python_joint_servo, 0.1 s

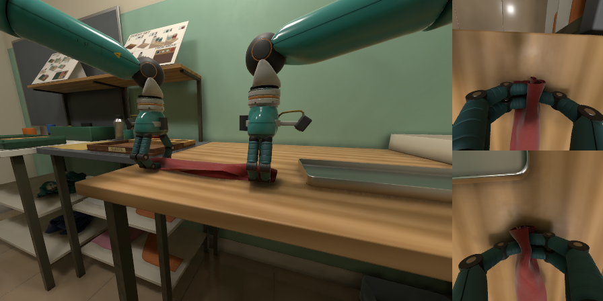R joints 127 33 -88 89 98 -80 -96, 484 57 2, 0 0 -100, -100 1 0, 6, tips 0 -15 130, 12 7 131, -12 8 131. L joints 132 91 -110 111 -80 70 42, 486 332 0, 0 0 -100, 100 -1 0, 12, tips 0 22 130, 12 -7 130, -12 -8 130. Torso joints 322. Base. Camera 175 30 119, 93 31 -18, 32 -95 0
right.servo_j([2.224, 0.568, -1.535, 1.562, 1.719, -1.388, -1.682])
right.gripper.move(0.006)
right.move_thumb(0.000, -0.015, 0.130)
right.move_index(0.012, 0.007, 0.131)
right.move_middle(-0.012, 0.008, 0.131)
left.servo_j([2.297, 1.592, -1.923, 1.941, -1.390, 1.220, 0.733])
left.gripper.move(0.012)
left.move_thumb(0.000, 0.022, 0.130)
left.move_index(0.012, -0.007, 0.130)
left.move_middle(-0.012, -0.008, 0.130)
torso.move(0.322)
base.move(0.000, 0.000, 0.000)

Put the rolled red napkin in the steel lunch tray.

right.servo_j([2.222, 0.566, -1.537, 1.559, 1.717, -1.387, -1.683])
right.gripper.move(0.003)
right.move_thumb(0.000, -0.016, 0.129)
right.move_index(0.012, 0.002, 0.131)
right.move_middle(-0.012, 0.009, 0.130)
left.servo_j([2.295, 1.591, -1.923, 1.939, -1.390, 1.218, 0.732])
left.gripper.move(0.008)
left.move_thumb(0.000, 0.021, 0.130)
left.move_index(0.012, -0.003, 0.130)
left.move_middle(-0.012, -0.003, 0.130)
